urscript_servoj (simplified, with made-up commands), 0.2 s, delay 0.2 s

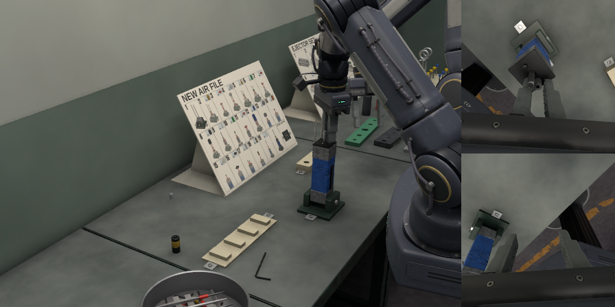R joints 27 10 1 120 -8 58 40, 290 -303 181, -17 30 -94, -86 -50 0, 55. L joints -34 51 24 90 -35 64 -68, 356 -135 198, -1 0 -100, 61 -80 0, 14. Torso joints 541. Base. Camera 77 1126 721, 36 -84 -41, -92 -39 -2
right: servoj([0.4765, 0.1722, 0.0244, 2.0991, -0.1375, 1.0129, 0.7041])
right: rq_move(127)
left: servoj([-0.5900, 0.8987, 0.4246, 1.5702, -0.6063, 1.1115, -1.1951])
left: rq_move(222)
set_torso([0.541])
set_base([0.000, 0.000, 0.0000])

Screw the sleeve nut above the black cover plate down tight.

left: servoj([-0.6720, 0.8800, 0.3058, 1.5623, -0.5169, 1.0799, -0.7508])
set_base([0.000, 0.000, 0.0001])
